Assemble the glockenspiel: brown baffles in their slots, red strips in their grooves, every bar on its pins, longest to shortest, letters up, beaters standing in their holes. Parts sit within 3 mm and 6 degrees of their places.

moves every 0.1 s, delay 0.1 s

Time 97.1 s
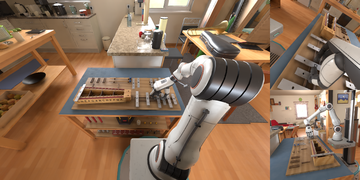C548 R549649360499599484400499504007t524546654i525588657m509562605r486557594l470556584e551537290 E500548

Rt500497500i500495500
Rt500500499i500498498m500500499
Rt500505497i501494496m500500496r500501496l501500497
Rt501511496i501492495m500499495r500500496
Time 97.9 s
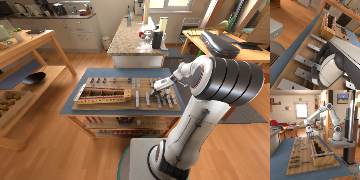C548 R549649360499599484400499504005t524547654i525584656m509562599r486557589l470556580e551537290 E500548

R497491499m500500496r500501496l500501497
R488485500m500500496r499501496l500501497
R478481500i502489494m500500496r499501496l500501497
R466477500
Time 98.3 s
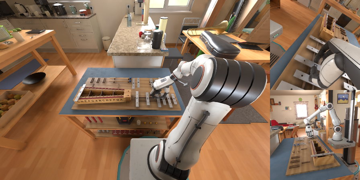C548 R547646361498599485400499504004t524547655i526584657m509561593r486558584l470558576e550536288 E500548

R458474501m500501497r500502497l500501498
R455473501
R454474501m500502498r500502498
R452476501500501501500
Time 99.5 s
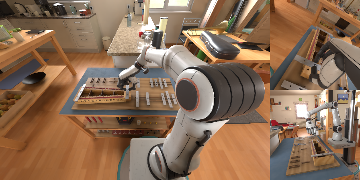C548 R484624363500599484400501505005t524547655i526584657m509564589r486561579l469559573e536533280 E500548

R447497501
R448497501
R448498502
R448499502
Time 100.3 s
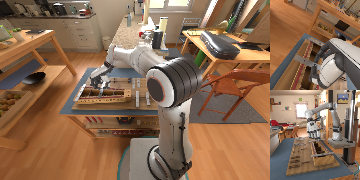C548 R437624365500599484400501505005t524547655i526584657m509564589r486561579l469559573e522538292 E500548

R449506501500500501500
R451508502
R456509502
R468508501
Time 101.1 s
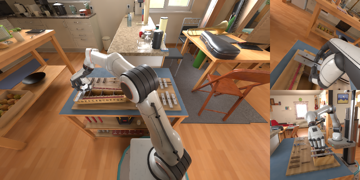C548 R405630366500599483400501504005t524547655i526584657m509564589r486561579l469559573e504550303 E500548

R501499500
hold
R499500500
R497500500
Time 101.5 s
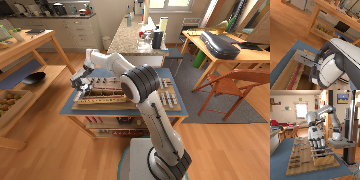C548 R405630366499599484400500505005t524547655i526584657m509564589r486561579l469559573e505549302 E500548

R497500500501501500500
R497500499
R497499499
R497500500500500499500
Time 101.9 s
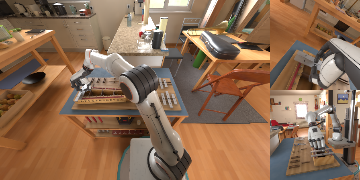C548 R403630366499599485400500506005t524547655i526584657m509564589r486561579l469559573e504550302 E500548

R497500500
R497501499
R498501499500501500500t502511495i501489495
R500502499
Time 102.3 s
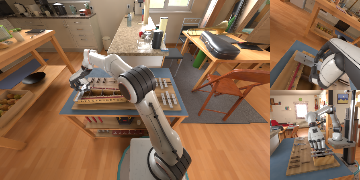C548 R401631367500599484400501506005t524547655i526584657m509564589r486561579l469559573e502551303 E500548

R501503499
R501503499
R501498499
hold
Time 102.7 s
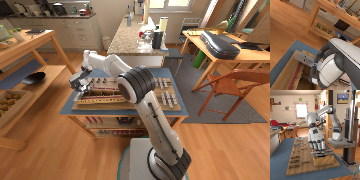C548 R401633367500599484400501507005t525547655i525584657m509564589r486561579l469559573e502552303 E500548

hold
hold
hold
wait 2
R501497500501499500500
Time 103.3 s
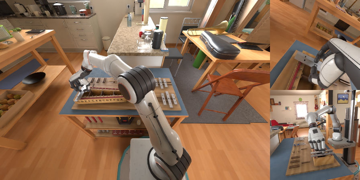C548 R401632367500599484400501507005t525547655i525584657m509564589r486561579l469559573e502551303 E500548

R501496500502498500500
R501496499502497500500
R501498498502496500500
R501500499
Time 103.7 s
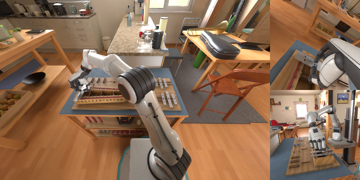C548 R401631367501599487400501503005t525547655i525584657m509564589r486561579l469559573e502551303 E500548

R501502499
R501503499
R501503499
R501503499
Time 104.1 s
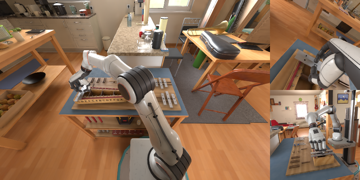C548 R401633367501599487400501502005t525547655i525584657m509564589r486561579l469559573e502552303 E500548

R501503499
R501504499
R501503500
R501498499
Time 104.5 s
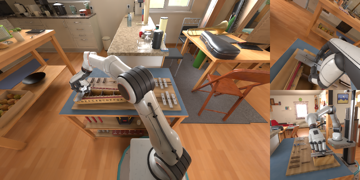C548 R401634367501599487400501502005t525547655i525584657m509564589r486561579l469559573e502552304 E500548

R501498499
hold
hold
hold
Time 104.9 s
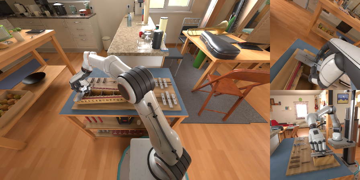C548 R401634367501599487400501502005t525547655i525584657m509564589r486561579l469559573e502552304 E500548

hold
Rt500509496i501492496
Rt500503499i500497499
Rt500499500i500501500
Rt500498500
Rt500497500i500503500
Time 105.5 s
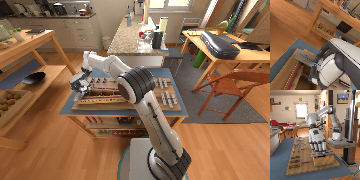C548 R401634367501599487400501502006t525547655i525584657m509564589r486561579l469559573e502552304 E500548

Rt500496500i499505500m500499503r500499502l500499502
Rt500498500i499505500
hold
hold
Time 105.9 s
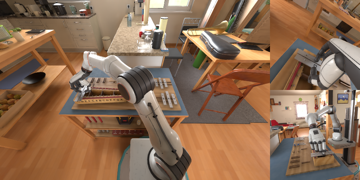C548 R401634367501599487400501502011t525543655i525590657m509563591r486560581l469558574e502552304 E500548

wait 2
R501495500
R503491500
R512485499m500499505r500499503l501500502
R523483498i500499500m500500508r500499505l500501504
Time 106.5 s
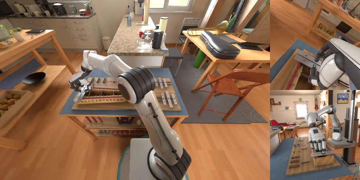C548 R402632367501599487400501502012t525543655i524590657m509563592r486559582l469558575e502552303 E500548

R536485498m500500509l501498507
R546488498m500500508
R552490498t499500500m500499505r500500503l501499503
R553491498499500499500m500500503l500500502
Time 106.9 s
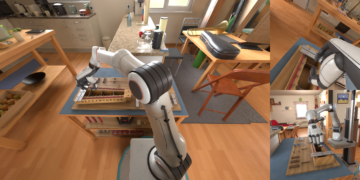C548 R419626366500599488400500502011t525543655i525590657m509562603r486558587l469556581e511544298 E500548

R553493498m500500502r500500503l500500502
R554495498499500499500i500500499r500500503
R554498497r500500503l501499501
R553501498r500500503l501499501
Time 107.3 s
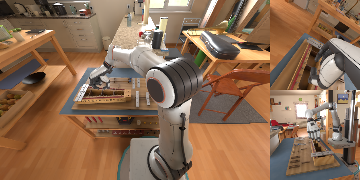C548 R442624365499599488400499503011t524544655i525590657m509561605r486558591l469556583e523538290 E500548

R554504498r500499502
R553506498498500499500
R553507498r500499501
R553508498
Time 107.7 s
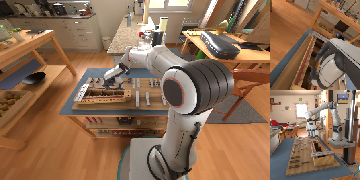C548 R465626365498599487400499503011t524544655i525590656m509561605r486557593l470555584e531534284 E500548

R554508498
R553508499499500498500
R553509499
R553508498
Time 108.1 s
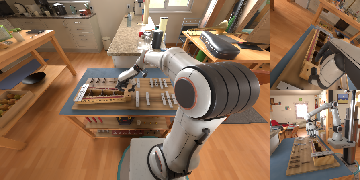C548 R488629364499599487400499503011t524544655i525590656m509561605r486557594l470555584e536533280 E500548

R553508498
R552508498499500499500
R553509498
R553509499
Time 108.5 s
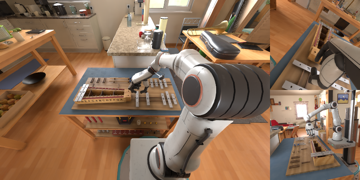C548 R511633363498599487400498504011t524544655i525590656m509561605r486557594l470555584e540533280 E500548

R554509499498500498500
R553509499
R552509499
R553510498499500499500
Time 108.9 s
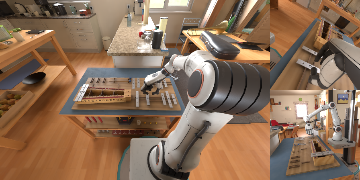C548 R534637362498599486400499504011t524544655i525590656m509561605r486557594l470555584e545534283 E500548

R553511498
R553511499
R550510499
R546509499
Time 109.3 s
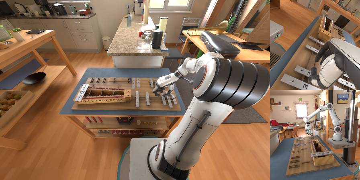C548 R556641362498599486400498505011t524544655i525590656m509561605r486557594l470555584e551536288 E500548

R535507499
R523505499
R512503499499500499500
R504501500499500499500
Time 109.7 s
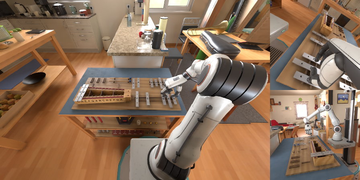C548 R570644361498599485400498505011t524544655i525590656m509561605r486557594l470555584e558539293 E500548

hold
hold
hold
R500501498
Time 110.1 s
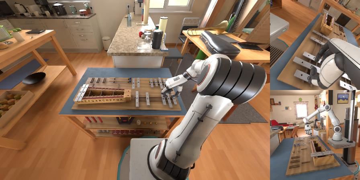C548 R570644361498599484400499505011t524544655i525590656m509561605r486557594l470555584e558539294 E500548

R500502496
R500503496
R500503498
R500504499
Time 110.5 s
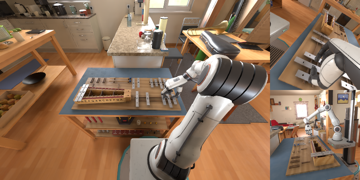C548 R570646360499599484400499505011t524544655i525590656m509561605r486557594l470555584e558539293 E500548

R500504499
R500505499
R500505499
R500504499
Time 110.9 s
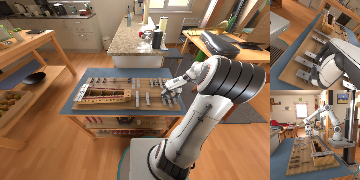C548 R570648360499599484400499505011t524544655i525590656m509561605r486557594l470555584e559539294 E500548

R500503499
hold
R500500499
hold
hold
